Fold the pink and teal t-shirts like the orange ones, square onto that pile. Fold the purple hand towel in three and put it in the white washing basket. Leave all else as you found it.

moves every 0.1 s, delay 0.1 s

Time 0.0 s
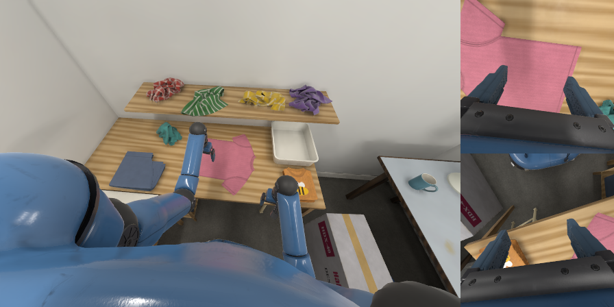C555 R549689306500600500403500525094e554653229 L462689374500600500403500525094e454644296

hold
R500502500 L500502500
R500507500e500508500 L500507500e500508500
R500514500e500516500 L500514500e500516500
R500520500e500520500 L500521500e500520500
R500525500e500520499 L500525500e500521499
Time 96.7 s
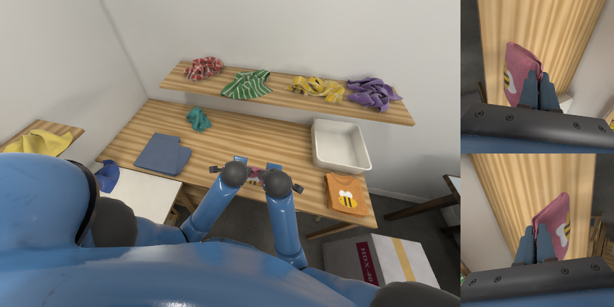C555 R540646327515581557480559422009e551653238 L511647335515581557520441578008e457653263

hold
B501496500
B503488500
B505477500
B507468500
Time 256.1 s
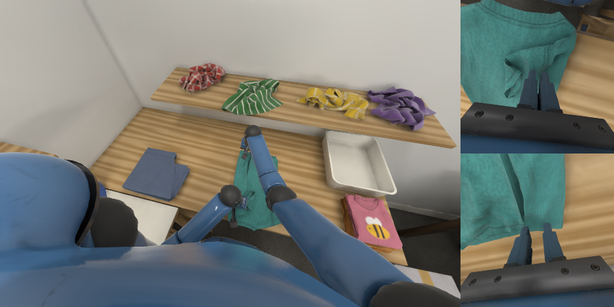C555 R527688383502597523403496525026e542629291 L509690307517597515404513525008e439652249

R533494470500500501500 L504503503501500502500
R534495467500500501503 L503503502501500502500
R532496467500500501500 L502503501501500502500
R529498468 L502503501501500502500
R524498469 L502502501501500502500
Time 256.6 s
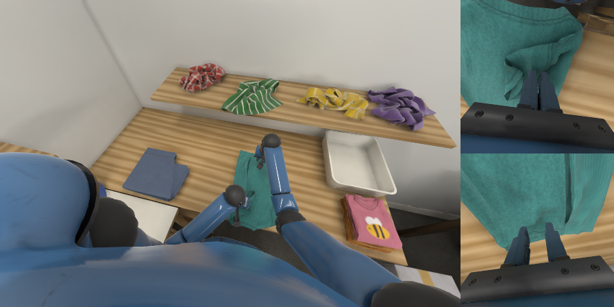C555 R546685365499597524403493525029e551644270 L511692308512598517403508525008e442653251

R519499470498500500503 L502502501501500502500
R517499470498500499500 L501502501501500502500
R516499469 L501503500501500502500
R515499467498500499500 L501503500501500502500
R514499467498500499503 L501502500501500502500
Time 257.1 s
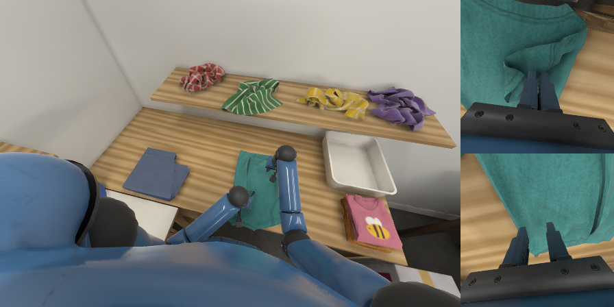C555 R555684349500597522403494525032e554648259 L512693308509598518403504525008e443653252

R514500468498500499500 L501501500501500502500
R513500469 L502500500501500502500
R514500469499500499500 L504500499
R514500467498500499500 L506500498
R514500466498500499500 L509500498501500500500
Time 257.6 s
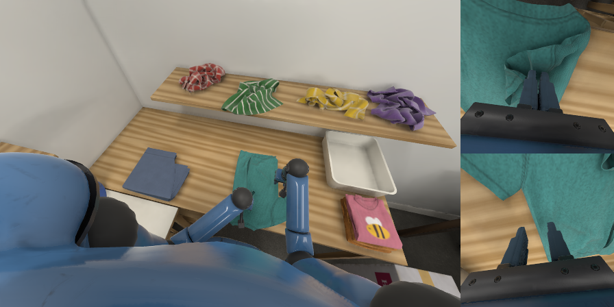C555 R564684329502598520403497525035e555652241 L513694308505598520403500525008e445653254

R514500467499500499503 L511500497
R514501467499500498500 L513499496
R513501469 L515499496
R510500474499500499500 L515500497
R507500479 L514500497501500499500
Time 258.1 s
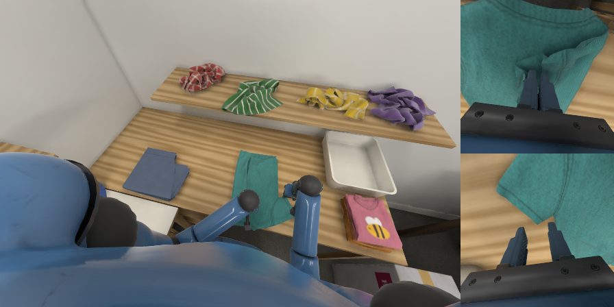C555 R570684313503598518403499524038e553653228 L519694307505598521403500525008e448653256

R504500483499501499500 L514499496501500497500
R502501486 L514499496500500496500
R502501488 L514499496499500496500
R502502490 L514498496499500495500
R501502492 L512498497500500495500
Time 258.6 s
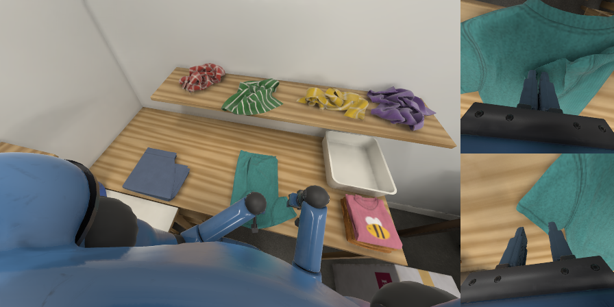C555 R573684303505598517403500525038e551652219 L528693304511597521403505525008e451653258

R500502493 L509497500500500495504
R500502495 L508493507500500495500
R499502497 L508488515501500495508
L509482526501499495500
R498501499 L509479531501499496500
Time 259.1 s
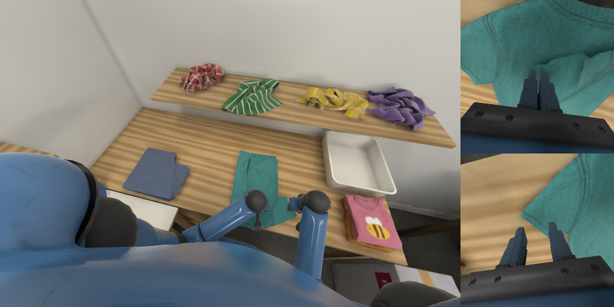C555 R573686300505598517403500525038e550652217 L533690307519596522404513525008e453653259

L506486521501500497500
hold
L500499500500500500500
hold
L500500500
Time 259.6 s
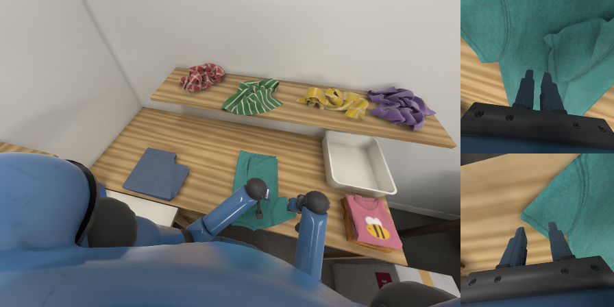C555 R572686300505598517403500525038e550652216 L535684316523595522405517524016e457653262

hold
hold
hold
hold
L507500513501500501503
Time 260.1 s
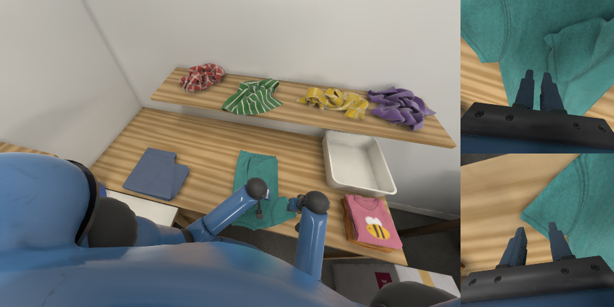C555 R572686300505598517403500525038e550652216 L535685316523595522405517524016e457653262

R501500500 L514500526502500502504
R502502500500499500500 L517499531502500502500
L517499532501500503506
R501502500 L516499532501500503500
R500502500500500500497 L516499531502500502500
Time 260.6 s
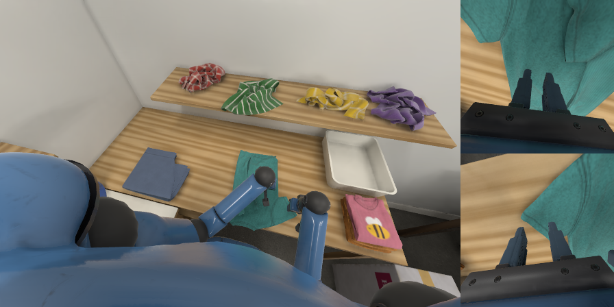C555 R573686300505598517403500524038e550652216 L543685330519595525404513525022e467650270

R500503500 L516499531502499502500
R501503500 L517499532502499502504
R501503500 L516499532502500502500
R501503500500500500496 L516500532502500502500
R500503499 L517501533502500502500
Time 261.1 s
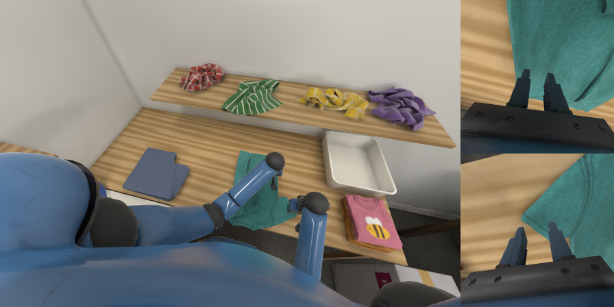C555 R573688300505598517403500524034e549652216 L553685350514595528403507524026e483642284

R500504499 L517503533503500502503
R500504500 L516506533503500502500
R500505500 L517509533502500503500
R500505500 L517511533502500503500
R501505500 L516511531503500502500
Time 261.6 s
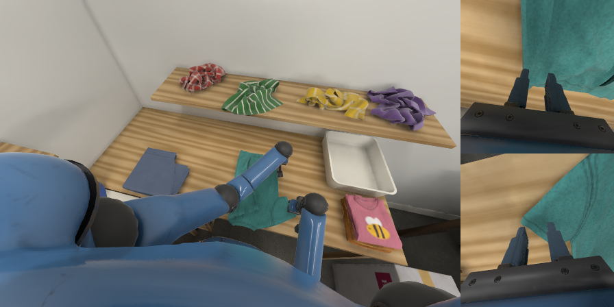C555 R573691300505598517403500525034e549652215 L562688367510594531403502525029e494632295

R501503500 L510507520
L503502507
hold
hold
R500505500 L500505500
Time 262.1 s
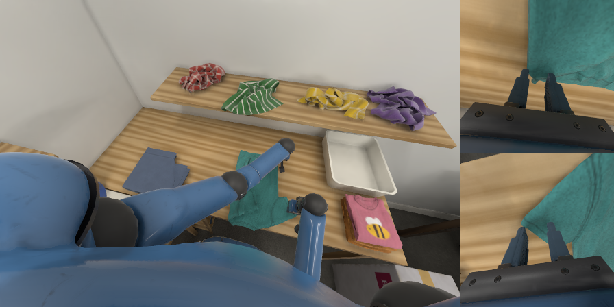C555 R573692300505598517403500524034e549652215 L565691374508594533403500525029e501622302

R501510500 L501510501
R501511499 L501512501
R501509499 L502510501
R501505499 L501505500
R500501500500500501497 L500501500
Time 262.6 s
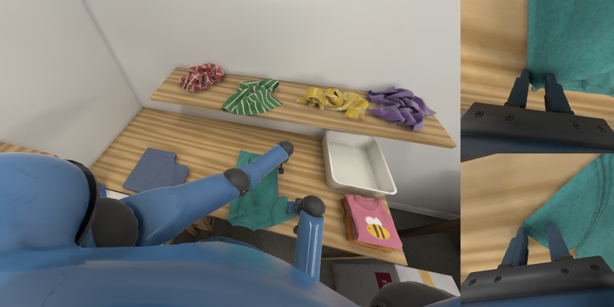C555 R574697299504598517403500524034e549652214 L566696374508594533403500525029e503619303

hold
R500500500
hold
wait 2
L500500500
R500501500 L500502500
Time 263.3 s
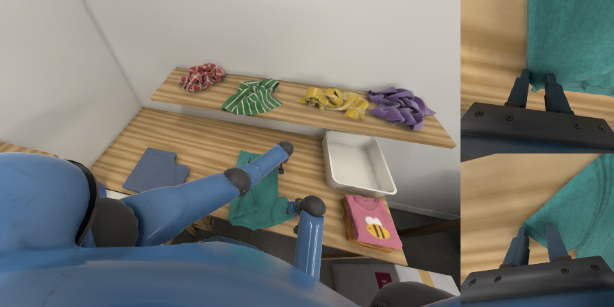C555 R574697300504599517403499524031e549652214 L566696374509594533403500525029e503618304

R500502500 L500502500
L500502500
L500503500
R500502500
L500503500
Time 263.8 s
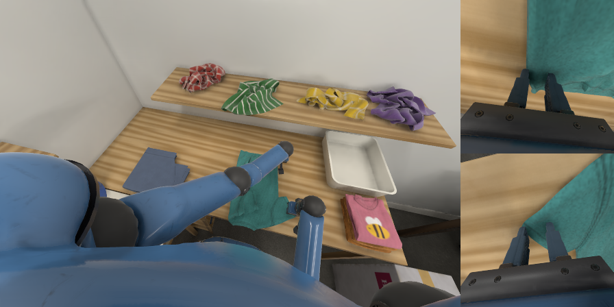C555 R574697300504598517403499524031e549652215 L566697374508594534403500525029e504617305

R500503500 L500504500
R500503500500500500495 L499504501499500500495
R498503500 L498504501
R497502501 L497504501
R497502501 L496504501
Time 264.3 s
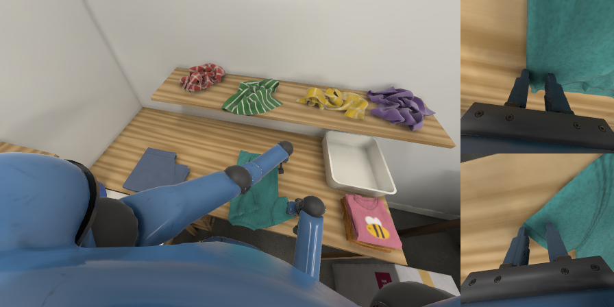C555 R573697300504598517403499525027e549652214 L566697375509594533403500525028e504617305

R497503501500500500495 L496504501
R497502501 L496504500500500500495
R497502501500500500495 L496504500
R497502501 L496504500500500500495
R497502501500500500495 L496504501
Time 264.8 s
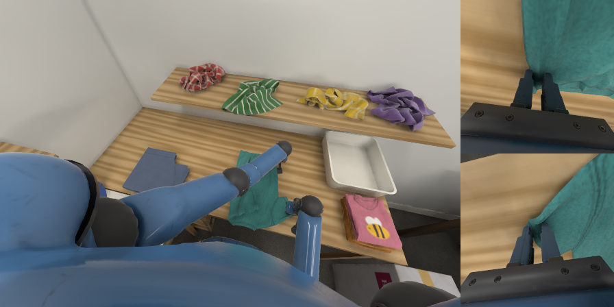C555 R572697300504598517403500525017e549652214 L564696375509594534403500525014e502619304

R496502501 L495505501500500500495
R496502501500500500496 L495504500
L496504499499500501497
R499503501500500500497 L498504500
L499504500500500500497
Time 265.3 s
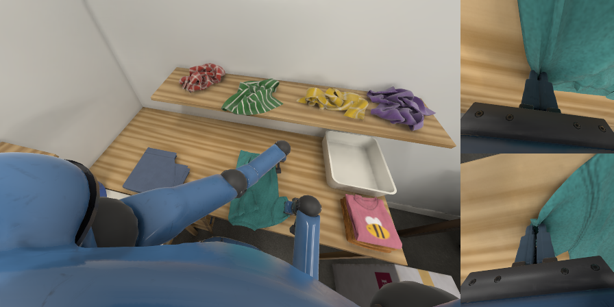C555 R571697301504598518403500525003e550652214 L563696375509594533403500525004e501620304

R500502500 L499504500500500500500
hold
R500502501499500500497
hold
L499503500500500500505
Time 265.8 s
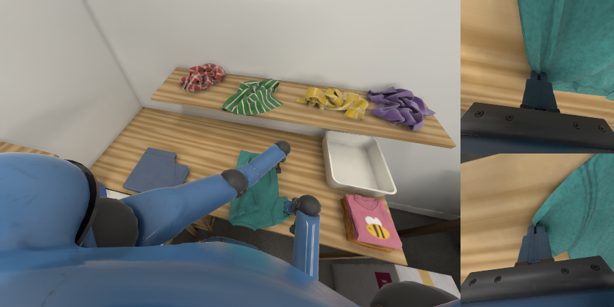C555 R571697301505598517403500525003e550652214 L563696375509594533403500525003e501621304

R500502500500500501505
hold
R500502500500500500500
hold
hold
hold
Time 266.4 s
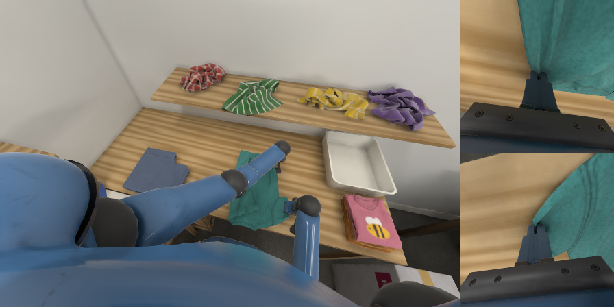C555 R571697301504598517403500525003e550652214 L563696375509594534403501525003e501621304

R499496501501500499500 L499502500499500498500
R498490501502500498500 L498500500498500496500
R497487501503500498500 L497498500498500495500
R496486501503500498500 L497496501498500495500
R495485501502500497500 L498496501498500494500
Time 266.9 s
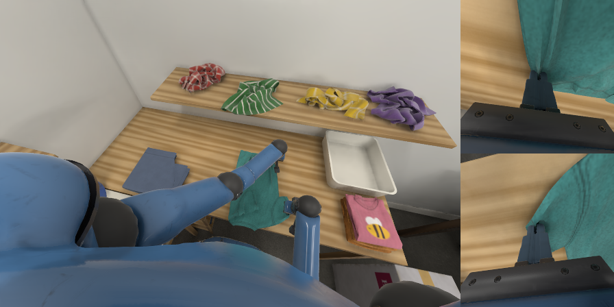C555 R569693300507598520403501525003e550651212 L562696375515594531403507525003e497624303

R493484501502500497500 L498496501498500494500
R492484501503500498500 L497496500498500493500
R490483502504499498500 L497496500498500492500
R487482502504499497500 L497496500498500491500
R485482502504500496500 L496496501498500491500
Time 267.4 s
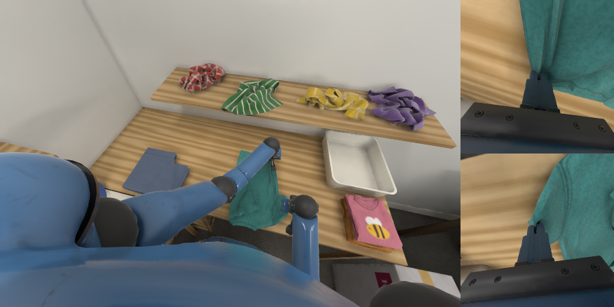C555 R564683302512596527403506524003e552651210 L561693375529592527406523524003e490630301

R484484502503500497500 L496497501498500491500
R484486503503500497500 L496497501498500491500
R484489503503500497500 L495498500498500491500
R483491503502500497500 L495499501498500491500
R483492503502499497500 L494499501498500490500
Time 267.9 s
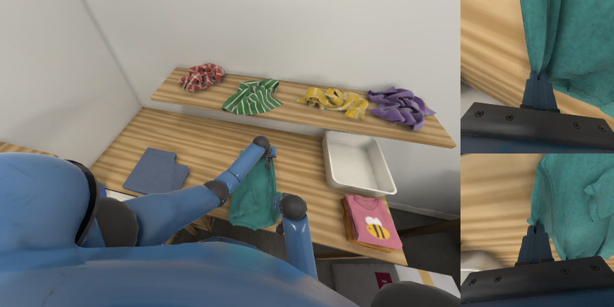C555 R555675303518593532404511525003e557651211 L558692376544587523411539523003e483635300

R483492503502499498500 L494499501498500490500
R483494503502500498500 L494499501497500490500
R483497503501500498500 L494499501497500491500
R484499503500500498500 L495501501498500491500
R485500503500500498500 L495501501498500492500
